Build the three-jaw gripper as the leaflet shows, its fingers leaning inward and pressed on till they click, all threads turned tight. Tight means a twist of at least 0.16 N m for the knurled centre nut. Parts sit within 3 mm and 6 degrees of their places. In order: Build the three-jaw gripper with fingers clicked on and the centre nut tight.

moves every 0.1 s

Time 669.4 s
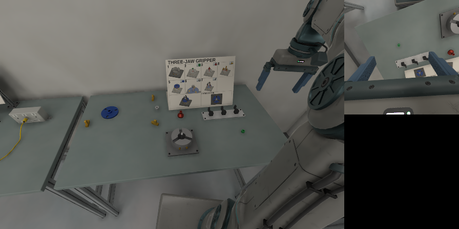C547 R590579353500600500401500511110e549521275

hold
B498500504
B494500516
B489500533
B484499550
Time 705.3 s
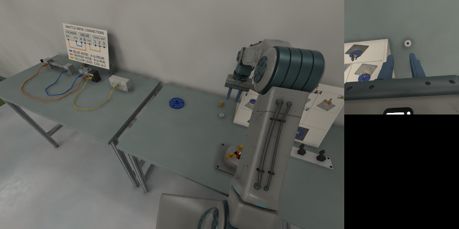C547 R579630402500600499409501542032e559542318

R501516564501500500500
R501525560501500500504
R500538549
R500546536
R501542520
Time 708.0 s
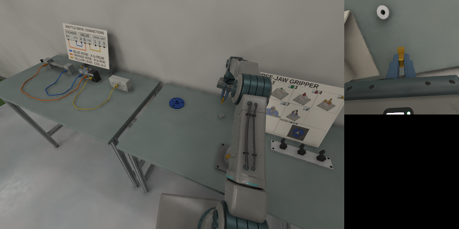C547 R580649425500600501414500551009e561572342

R501443468500490500500
R501450456500486500500
R501461445499482500500
R500471439499480501500
R500481435499479501500
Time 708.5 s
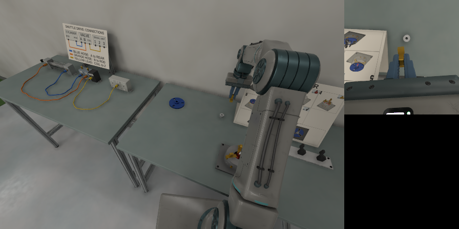C547 R580628400500600501403500524009e560544320

R500487433499478500500
R500492432499478500500
R500495432499478500500
R501496431499478500500
R500497432499477500500
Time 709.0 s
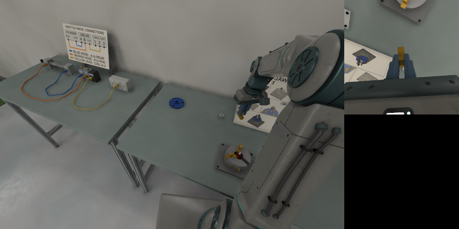C547 R580625365500600501401500485009e556527292

R499498432499477500500
R500501432499478501500
R500508433500479501500
R500518437500479500500
R500533448499482500500
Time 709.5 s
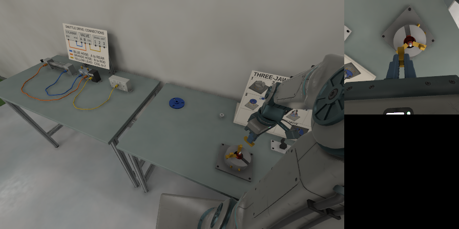C547 R580629332500600501414501449009e546520269

R500544461499487500500
R501542478499493500500
R500532490500497500500
R500517497
hold
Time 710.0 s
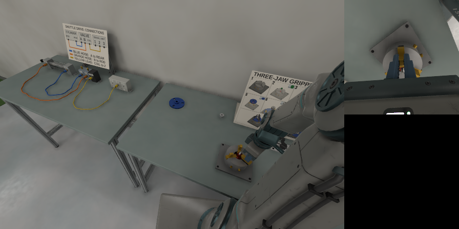C547 R580646323500600500419500441009e550521273

R500500500
hold
hold
R500501500
R501502500
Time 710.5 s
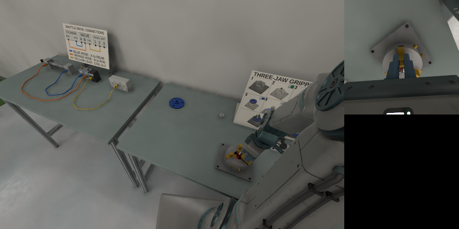C547 R580646323500600500419500441009e550521273

R501503500
R501503500
R500504500
R500504500
R500505500
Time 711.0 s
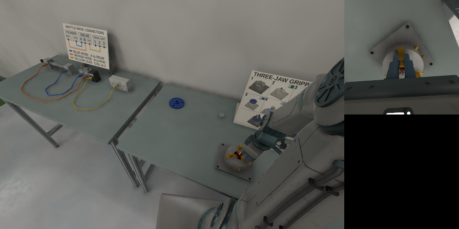C547 R581648323500600500419500441009e552521275

R500505500
R500505500
R500505500
R500505500
R500504500
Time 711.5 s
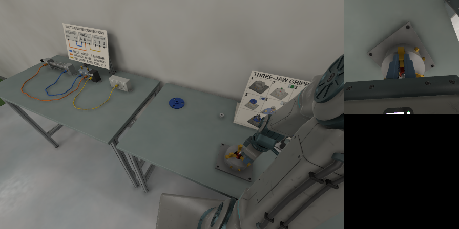C547 R581651323500600500419500441009e553522277

R500502500
hold
hold
R500501500499500500510
hold
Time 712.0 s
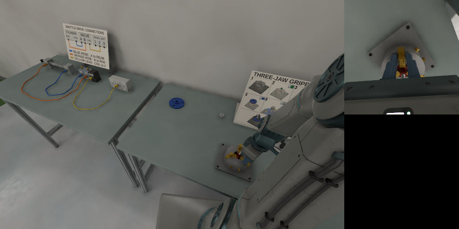C547 R581651323500600500419500441019e554522277

R500501500
hold
R500492500
R500478500
R495464507
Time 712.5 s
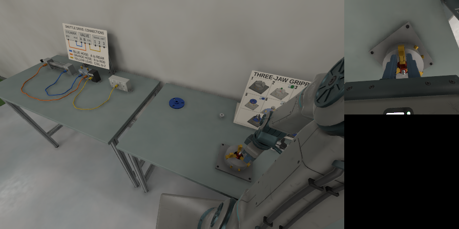C547 R580646323500600500419500441019e551521275

R487456519
R478461535500501500506
R469475547500502500500
R464490554500503500507
R462500557
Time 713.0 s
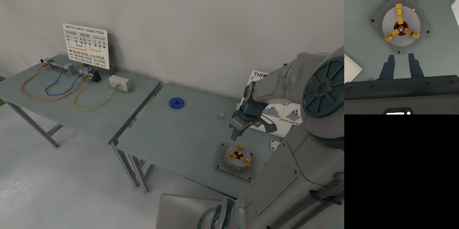C547 R566632344501600500417500444028e547521274

R462504557500502500504
R462506557500502500500
R462506557501502501504e508515546
R462507557501502501500e505518547
R463506557501503500504e500521547
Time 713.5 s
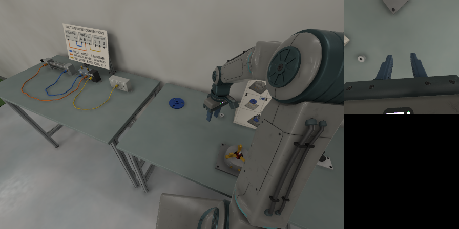C547 R546635374500600499415500447040e551528297

R462506557501503500500
R462506557501502500504
R462506557501502500500
R462507557500502500504
R462507557500502500500
